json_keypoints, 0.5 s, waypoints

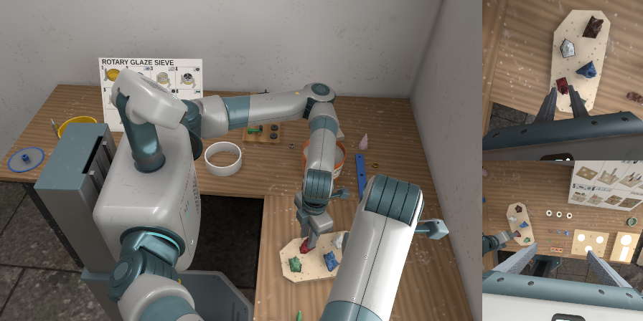R 484 -246 398, 0 0 -100, -8 -100 0, 128. L 444 69 64, -1 0 -100, 45 -89 0, 30. Base. Camera 313 -583 1096, -6 69 -72, 100 6 -3
{"right": {"points": [484.0, -245.4, 518.3, 489.9, -172.0, 398.1, 477.4, -319.5, 398.6]}, "left": {"points": [444.4, 68.5, 184.2, 455.2, 46.4, 64.1, 432.4, 91.1, 64.3]}, "base": [0.0, 0.0, 0.000]}

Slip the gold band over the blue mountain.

{"right": {"points": [483.9, -245.7, 518.3, 489.8, -172.4, 398.0, 477.3, -319.9, 398.6]}, "left": {"points": [491.0, 123.8, 240.5, 502.1, 95.3, 120.5, 480.2, 152.5, 120.5]}, "base": [0.1, 0.0, 0.000]}
